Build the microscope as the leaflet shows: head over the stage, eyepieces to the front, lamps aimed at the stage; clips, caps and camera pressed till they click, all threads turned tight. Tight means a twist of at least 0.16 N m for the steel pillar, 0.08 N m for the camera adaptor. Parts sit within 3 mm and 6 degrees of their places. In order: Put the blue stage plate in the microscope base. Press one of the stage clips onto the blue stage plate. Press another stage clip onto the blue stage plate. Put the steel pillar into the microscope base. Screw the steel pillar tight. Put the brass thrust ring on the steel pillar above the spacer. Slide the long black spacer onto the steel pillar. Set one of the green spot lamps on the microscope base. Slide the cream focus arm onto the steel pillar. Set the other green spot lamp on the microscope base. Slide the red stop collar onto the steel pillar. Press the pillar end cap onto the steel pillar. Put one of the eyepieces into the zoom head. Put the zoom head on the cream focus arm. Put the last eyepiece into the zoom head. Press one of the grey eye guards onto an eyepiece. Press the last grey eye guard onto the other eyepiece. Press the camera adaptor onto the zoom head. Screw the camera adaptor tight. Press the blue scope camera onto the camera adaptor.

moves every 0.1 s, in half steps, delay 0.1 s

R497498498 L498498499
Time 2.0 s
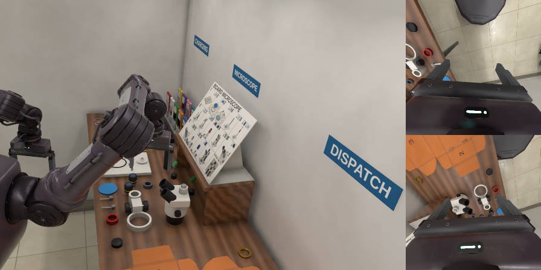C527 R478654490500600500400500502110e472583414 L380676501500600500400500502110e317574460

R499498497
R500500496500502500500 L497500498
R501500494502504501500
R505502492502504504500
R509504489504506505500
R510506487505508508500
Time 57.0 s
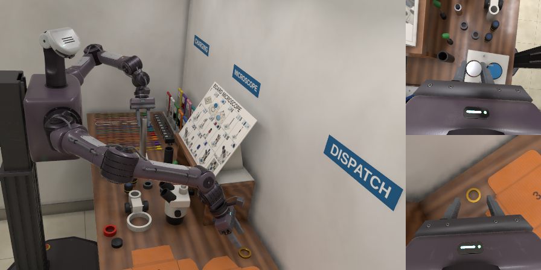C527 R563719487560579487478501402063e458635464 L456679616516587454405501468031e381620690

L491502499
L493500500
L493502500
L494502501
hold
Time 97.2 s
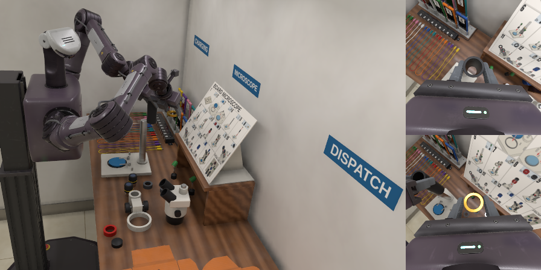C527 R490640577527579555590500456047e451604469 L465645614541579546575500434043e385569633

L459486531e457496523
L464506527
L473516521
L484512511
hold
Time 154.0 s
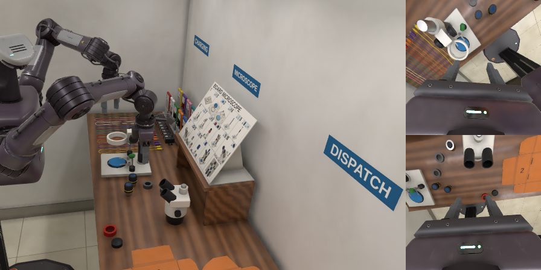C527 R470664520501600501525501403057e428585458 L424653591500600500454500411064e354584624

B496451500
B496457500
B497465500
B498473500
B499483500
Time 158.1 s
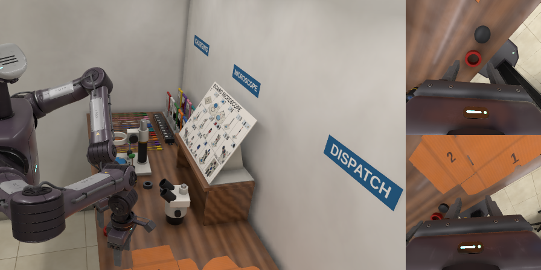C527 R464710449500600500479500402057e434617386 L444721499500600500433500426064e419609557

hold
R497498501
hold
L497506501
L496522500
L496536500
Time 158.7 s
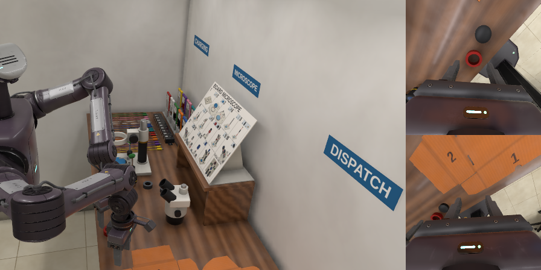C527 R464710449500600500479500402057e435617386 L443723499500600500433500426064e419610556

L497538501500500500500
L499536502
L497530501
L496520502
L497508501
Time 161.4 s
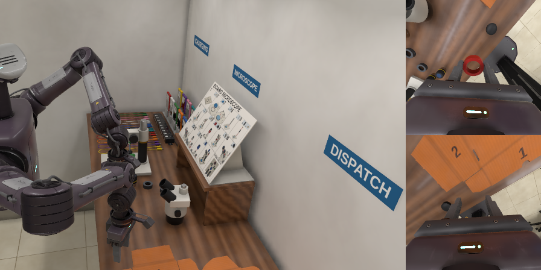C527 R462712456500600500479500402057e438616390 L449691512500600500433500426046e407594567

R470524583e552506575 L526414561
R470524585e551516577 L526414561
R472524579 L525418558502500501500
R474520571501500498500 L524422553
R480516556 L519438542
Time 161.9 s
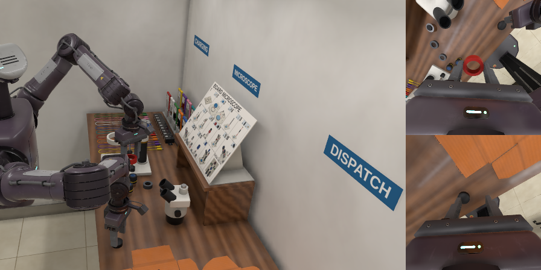C527 R455719480500600500479500402057e453617414 L458666530499600500433500425046e393583570

R486510538 L511456531
R493504519 L504476517
hold
hold
hold
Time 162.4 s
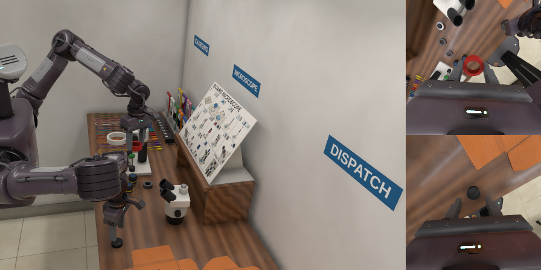C527 R453721485500600500479500402057e455618420 L460660534499600500433500425046e390581568

hold
hold
L497500501
L497502501
hold
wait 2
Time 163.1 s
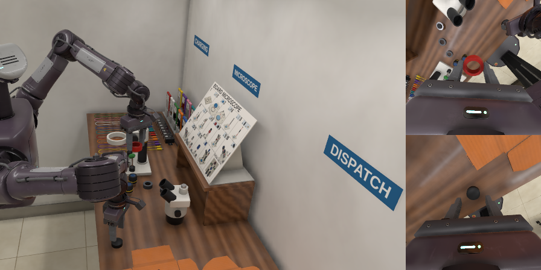C527 R453721485500600500479500402057e455618419 L460660534499600500434500425046e391581569

R497516501
R499534502
R499540502
R498538499
R497530501500502500500e507514511
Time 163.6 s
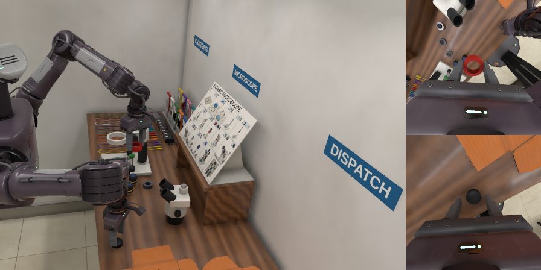C527 R453728485500600500479500402057e456621421 L460660534499600500434500425046e391581569

R497522501e504508512
R497512501500500500500
R497504501
hold
R498498499500500500467
hold
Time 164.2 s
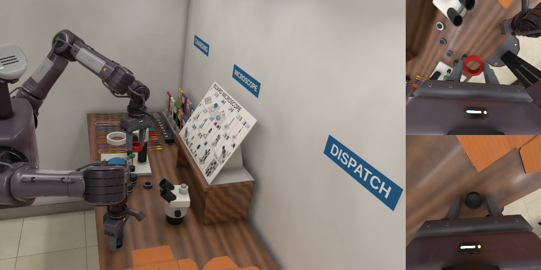C527 R453733485500600500479500402057e457624423 L460660534499600500434500425046e391581569

hold
hold
hold
hold
hold
hold
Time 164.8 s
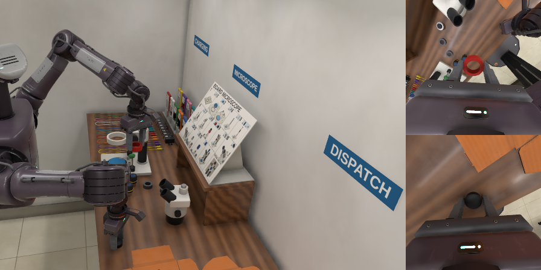C527 R453733485500600500479500402039e457623423 L460660534499600500434500425046e391581569

hold
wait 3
R497470501
R497440501
R497418501
R497410501
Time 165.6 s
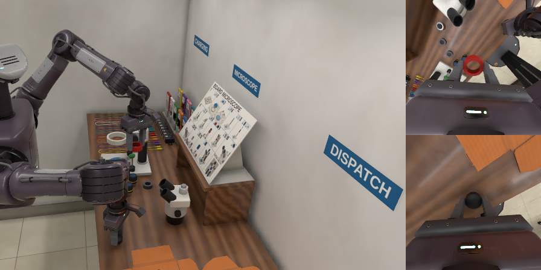C527 R453724485500600500479500402039e455618419 L460660534499600500434500425046e391581569

R497422501499498502500e482460487
R497446501e487470494
R500472500500498500500
hold
R497498501
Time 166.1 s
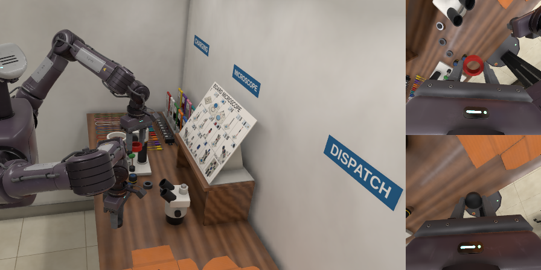C527 R453709485500600500480500402039e451611417 L460660534499600500434500425046e391581569

hold
hold
hold
R497500501 B501503500
L497498501 B503510500
B505520500
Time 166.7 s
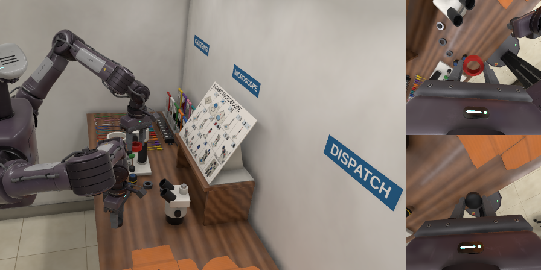C527 R453709486500600501480501402039e451611417 L460660534499600501434500425046e391581569

B508530500
B511540500
B513548500
B514554500
B515558500
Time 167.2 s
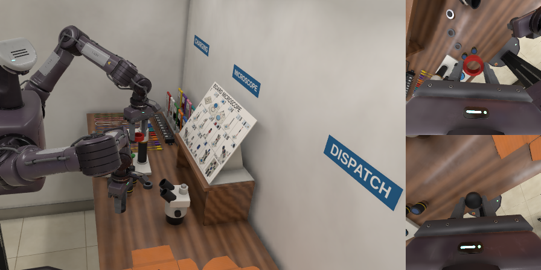C527 R452709508500600500480500402039e451611436 L459660557499600500434500425046e390581588

B516561500
B516562501
B516562501
B516559500
B515555500
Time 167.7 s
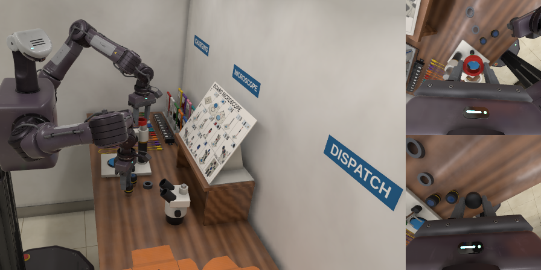C527 R450709544500600500480500402039e449611471 L457660592499600500434500425046e388581623

B513549500
B511541500
B509532500
B506523500
B503514500
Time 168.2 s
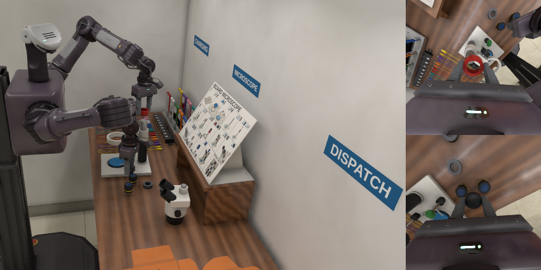C527 R449709568500600500480500402039e447611498 L455660617499600500434500425046e386581650

hold
hold
hold
hold
hold
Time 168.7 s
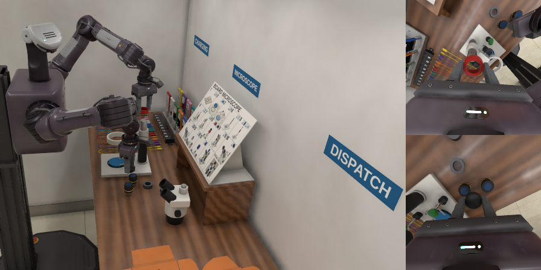C527 R448709569500600501480501402039e447611501 L455660618499600501434500425046e386581653

hold
hold
hold
hold
L500514500
L501530503
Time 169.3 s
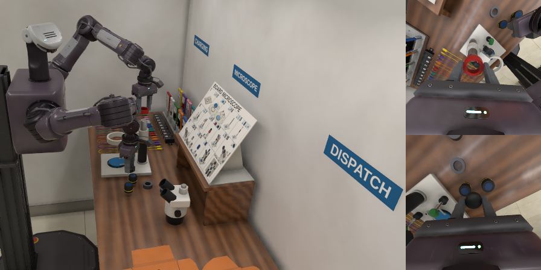C527 R448709570500600500480500402039e447611501 L455660618500600500434500425046e387581654

L501538503499500497500
L499536502
L497528501
L497522501
L497518501
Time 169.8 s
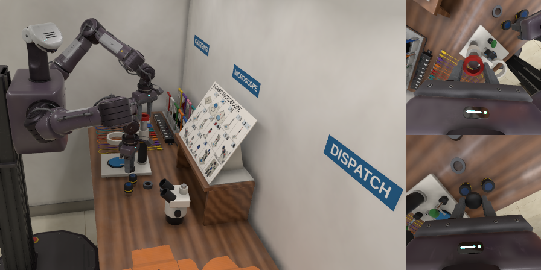C527 R448709570500600500480500402039e447611501 L456669619501600500434501425046e389584657

L497516501
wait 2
L498498499
hold
L498502499
L498516499
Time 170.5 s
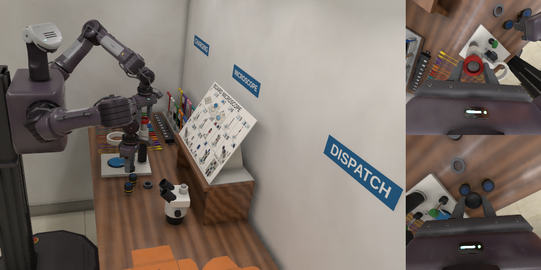C527 R448709570500600500480500402039e447611501 L456673619500600500434501425046e390586658

L498532499
L500536500
L500530500
L498522499
L498514499
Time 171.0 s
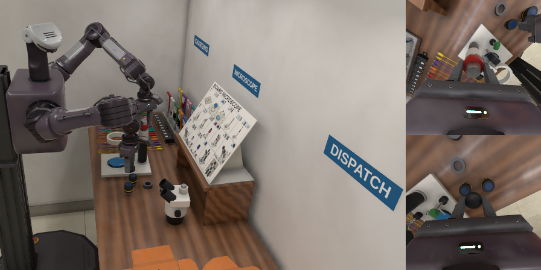C527 R448709570500600500480500402039e447611501 L456680619500600500434500425046e393589659

L498508499
hold
hold
L500500500500500500500
hold
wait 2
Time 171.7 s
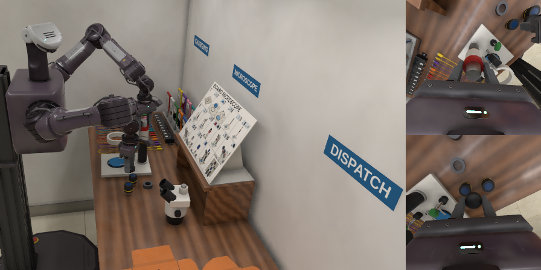C527 R448709570500600500480500402039e447611501 L456682619501600501434501425046e394590659

L498500499500500500517
hold
hold
hold
hold
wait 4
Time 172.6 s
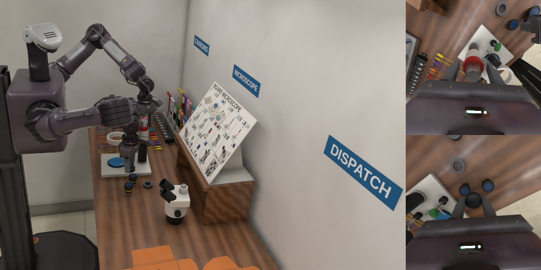C527 R448709570500600500480500402039e447611501 L456682619501600501434501425063e394590659

hold
L497498501
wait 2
L496474502
R497494501 L491452506
R497474501 L478458524
R497448505 L460482546499500502483
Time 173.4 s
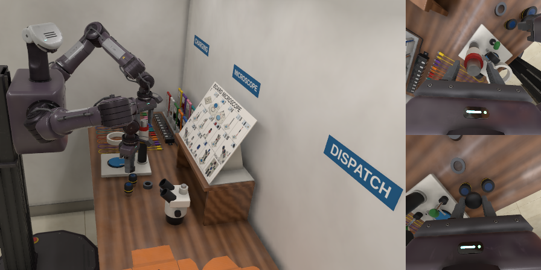C527 R449709570500600500480500402039e447611501 L455677619501600501434501425063e391587659

R496428521e485464509 L448512562
R496418540e477440530 L442536570
R495418553e478440547 L441552569
R495424565e484452556 L443558566e469540568
R494430570e476450565 L445560565e468546567
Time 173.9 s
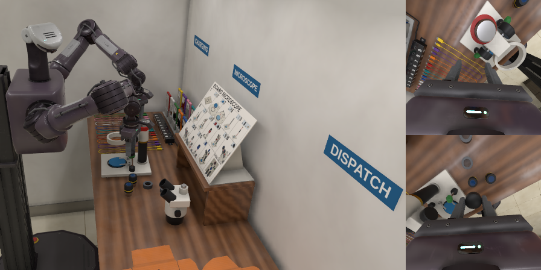C527 R448690578500600500480500402039e442599506 L442682635500600500434500425048e380589674

R496434575e474452569 L446560563e465552563
R495438577e479466572 L447556559e463556559
R494442578e471466574 L449552555
R500444580e460466579 L459540543
R507448580e464476581 L472526530
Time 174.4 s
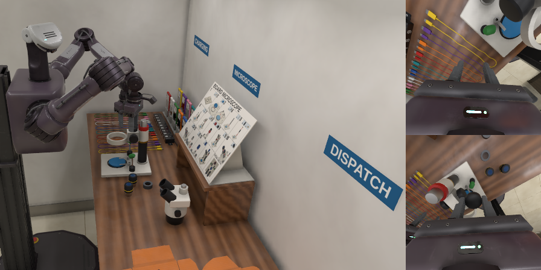C527 R447672599500600500480500402039e434587525 L428698653500600500434500425046e369603691

R518462573 L487514513
R531480564
R536498541 L499498497
R531508519
R516506505
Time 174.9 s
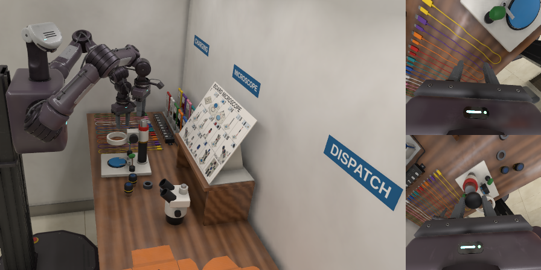C527 R453664618499600500480500402039e427585545 L424702657500600500434500425046e365606694

R504502498
hold
hold
hold
hold
hold
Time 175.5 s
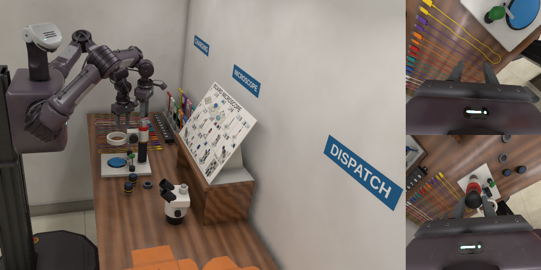C527 R456665619500600500480500402039e428586546 L424702657500600500434500425046e365606694

hold
hold
R497498493 L500498496
L501498494
hold
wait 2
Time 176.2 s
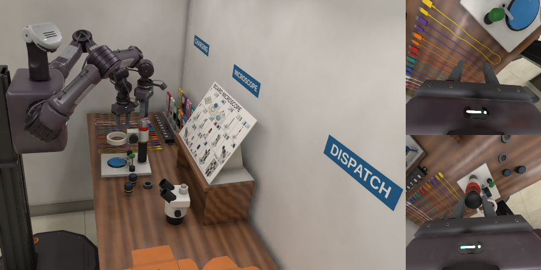C527 R455665619500600500480500402039e428586546 L424702657500600500434500425046e366606694

R498514499
R499528497
R499528497
R499520497
R499516497
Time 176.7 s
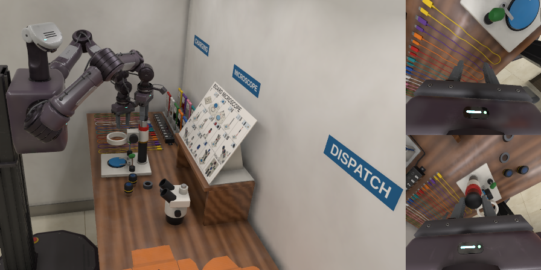C527 R456670619500600500480500402039e430588546 L424702657500600500434500425046e366606694

R498518496
R497518498
R498518499
R499520497500500500500
hold
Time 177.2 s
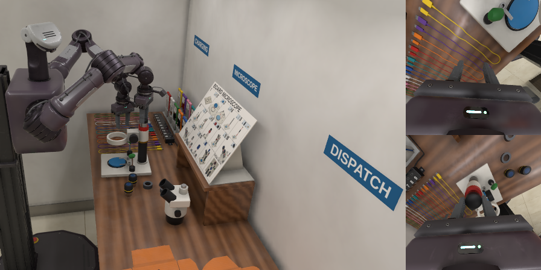C527 R456673619500600501480501402039e432590546 L424702656500600500434500425046e366606694

hold
hold
R497508498
R498502499500500500517
R498500499
hold
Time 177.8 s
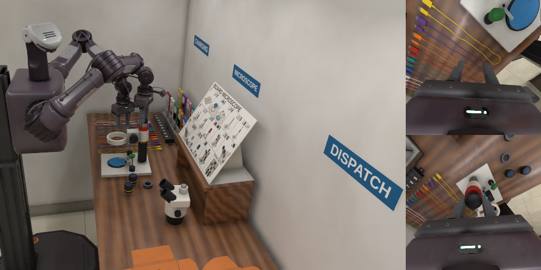C527 R456673619500600500479500402039e432590546 L425702657500600500434500425046e366606694

hold
hold
hold
hold
R498498496
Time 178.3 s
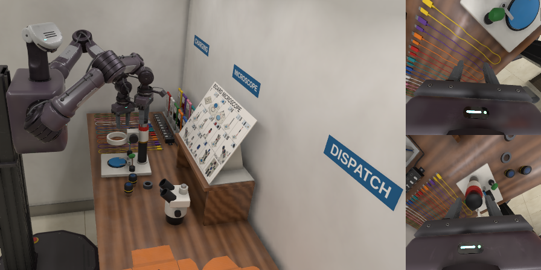C527 R456673619500600501480501402056e432590546 L424702657500600500434500425046e366606694

hold
hold
R501474494
R505454484500502500500 L498494499
R519462458500510500500 L498470496
R536482428500518500496e506490452 L499442490501500498500
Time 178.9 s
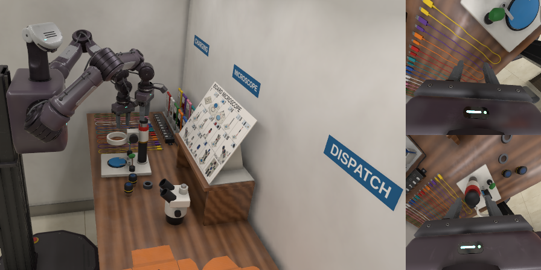C527 R457667617500600501478501402056e430588545 L424701657500600500434500425046e366606694

R547502409500524500500e515498438 L506424471499498497500
R550514404500530500500e524508435 L511418448499494497500
R552522405500534500500e525514438 L519430425499490494500
R551524407500534500500e521514440 L526448410498486492500
R548522412500536500500e516516444 L528464402497484489500
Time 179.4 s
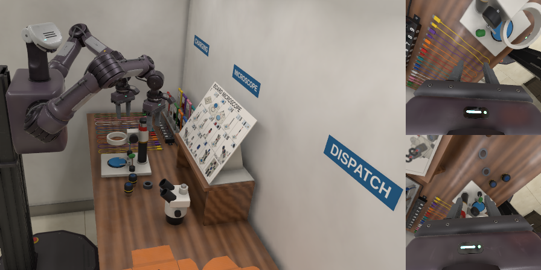C527 R471669592500600501452501412052e434587526 L428681644505600499438502421046e365598689

R545520413500538500500 L528474395494484487500
R544520414499536502500 L528484395494482487500
R545518417498536499500 L530488396495480485500
R545518417498538499500 L531496394492480486500e557484443
R546518415500538500500 L529502393491480485500
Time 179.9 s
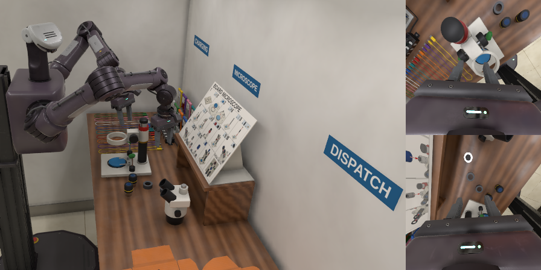C527 R484675569500600500425500434052e438592510 L436676615517598497453506412046e379591677

R546520415500536500500e505518465 L530512396491480485500
R547520414498536499500e504516472 L527524399492482486500
R548520412498536499500e505520473 L527542408491482488500
R549522410500534500500e506524475 L523558418491484488500
R548520412500528500500e509522482 L520574434493486489500
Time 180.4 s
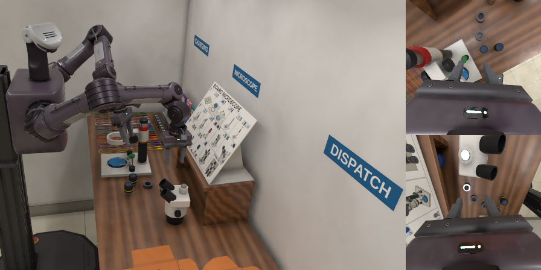C527 R498681544500600501406500465052e439598499 L445684587530595494471503404046e396591658

R545518417498524499500e509520489 L515588453492488490500
R536514435498518499500 L509594470494492491500
R522508457498510499500 L503594488496494495500
R508502479 L501576498
R500498496 L499554502
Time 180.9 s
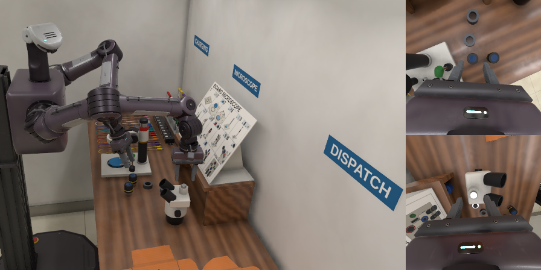C527 R508686525500600500402500482052e440602495 L448708576536593492479500402046e410603644

L496528502
L496508502501500498500
hold
hold
hold
